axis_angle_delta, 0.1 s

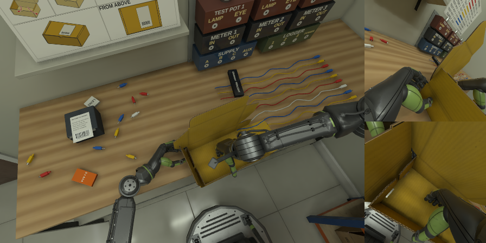R 406 -33 837, -41 -4 -91, 91 6 -41, 89, tips 15 -8 124, 21 95 126, 4 98 125, -13 94 121, -27 93 108. L 489 109 855, -22 -91 -34, -97 23 0, 32, tips 14 -25 124, 21 -72 125, 4 -71 125, -12 -70 122, -28 -72 110. Base. Camera 309 168 1539, 41 -13 -90, -34 -94 -1

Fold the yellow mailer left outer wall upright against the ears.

right position: 0.2 0.1 -0.2; rotation: 0.10 0.99 0.11 0.3; gripper: 8.6; thumb: 0.0 0.3 0.0; index: 0.1 0.1 -0.1; middle: 0.0 0.0 0.0; ring: 0.0 -0.2 0.0; little: -0.1 0.0 0.0
left position: -0.1 -0.1 0.0; rotation: -0.47 0.06 -0.88 0.3; gripper: 5.2; thumb: 0.1 1.3 0.0; index: 0.1 -0.9 0.0; middle: 0.0 -0.6 0.0; ring: 0.0 -0.7 0.0; little: 0.0 -0.6 0.0
base: 0.0 0.0 0.0
